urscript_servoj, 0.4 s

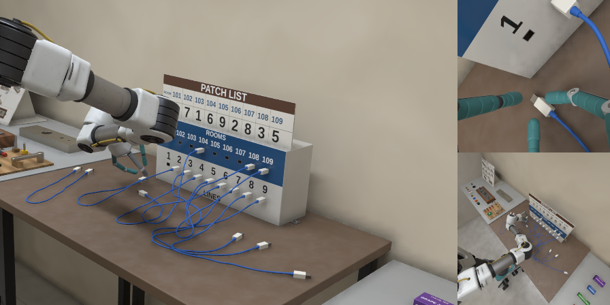R joints 67 9 -106 88 17 -64 -89, 667 166 45, 69 19 -70, -67 -20 -71, 32, tips 0 -22 199, 19 11 200, -19 11 200. Torso joints 453. Base. Camera -512 -1253 646, 72 64 -28, 68 -73 7
servoj([1.1665, 0.1559, -1.8519, 1.5381, 0.2968, -1.1086, -1.5597])
rq_move(209)
set_thumb([0.000, -0.022, 0.199])
set_index([0.019, 0.011, 0.200])
set_middle([-0.019, 0.011, 0.200])
set_torso([0.453])
set_base([0.000, 0.000, 0.0000])

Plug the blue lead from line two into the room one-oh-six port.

servoj([1.1564, 0.1514, -1.8588, 1.5159, 0.2955, -1.0742, -1.5707])
set_thumb([0.000, -0.023, 0.199])
set_middle([-0.019, 0.012, 0.199])
set_base([0.000, 0.000, 0.0003])
